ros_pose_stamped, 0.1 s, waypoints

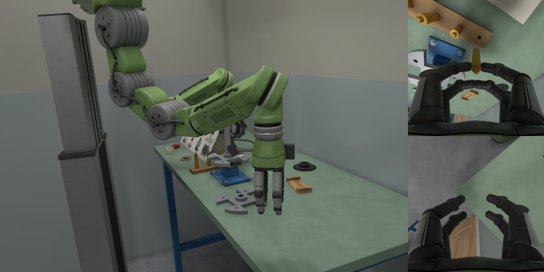R 382 -540 150, 0 0 -100, 41 91 0, 38, tips 18 -27 146, 18 27 147, -18 27 147, -18 -27 147. L 457 114 122, 13 -17 -98, 82 58 1, 11, tips 18 13 130, 18 -14 130, -18 -8 130, -18 4 130. Base. Camera 168 -1189 485, 12 96 -25, 99 -14 -8
right_pose: {position: {x: 0.3817, y: -0.5398, z: 0.1500}, orientation: {x: -0.209, y: -0.978, z: -0.001, w: 0.000}}
right_gripper: {position: 0.0379}
right_thumb: {thumb_x: 0.0183, thumb_y: -0.0268, thumb_z: 0.1464}
right_index: {index_x: 0.0184, index_y: 0.0271, index_z: 0.1469}
right_middle: {middle_x: -0.0184, middle_y: 0.0266, middle_z: 0.1469}
right_ring: {ring_x: -0.0184, ring_y: -0.0269, ring_z: 0.1467}
left_pose: {position: {x: 0.4570, y: 0.1141, z: 0.1223}, orientation: {x: 0.457, y: 0.883, z: -0.047, w: 0.098}}
left_gripper: {position: 0.0108}
left_thumb: {thumb_x: 0.0179, thumb_y: 0.0131, thumb_z: 0.1305}
left_index: {index_x: 0.0184, index_y: -0.0137, index_z: 0.1304}
left_middle: {middle_x: -0.0184, middle_y: -0.0075, middle_z: 0.1303}
left_ring: {ring_x: -0.0184, ring_y: 0.0040, ring_z: 0.1303}
base: {forward: 0.0000, left: 0.0000, turn_left: 0.000}

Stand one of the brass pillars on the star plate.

right_pose: {position: {x: 0.3819, y: -0.5399, z: 0.1497}, orientation: {x: -0.204, y: -0.979, z: 0.001, w: -0.001}}
right_gripper: {position: 0.0380}
right_thumb: {thumb_x: 0.0183, thumb_y: -0.0272, thumb_z: 0.1465}
right_index: {index_x: 0.0184, index_y: 0.0273, index_z: 0.1469}
right_middle: {middle_x: -0.0184, middle_y: 0.0264, middle_z: 0.1471}
right_ring: {ring_x: -0.0184, ring_y: -0.0269, ring_z: 0.1471}
left_pose: {position: {x: 0.4475, y: 0.0860, z: 0.1472}, orientation: {x: 0.596, y: 0.796, z: -0.065, w: 0.084}}
left_gripper: {position: 0.0000}
left_thumb: {thumb_x: 0.0180, thumb_y: 0.0075, thumb_z: 0.1274}
left_index: {index_x: 0.0184, index_y: -0.0052, index_z: 0.1264}
left_middle: {middle_x: -0.0184, middle_y: 0.0015, middle_z: 0.1254}
left_ring: {ring_x: -0.0184, ring_y: -0.0046, ring_z: 0.1254}
base: {forward: 0.0005, left: 0.0003, turn_left: -0.001}
